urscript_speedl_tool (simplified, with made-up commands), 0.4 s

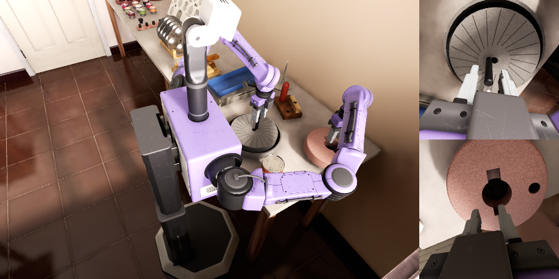R 507 760 675, 0 100 0, 98 0 21, 33. L 212 752 798, 0 100 0, -77 0 -64, 38. Base. Camera 886, 0 75 66, 100 0 0

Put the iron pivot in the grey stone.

right: speedl(in_tool([0.000, 0.000, 0.000, 0.00, 0.00, 0.00]), a=5)
right: rq_move(166)
left: speedl(in_tool([0.000, 0.000, 0.001, 0.00, 0.00, 0.00]), a=5)
left: rq_move(152)
set_base([0.000, 0.000, 0.000])
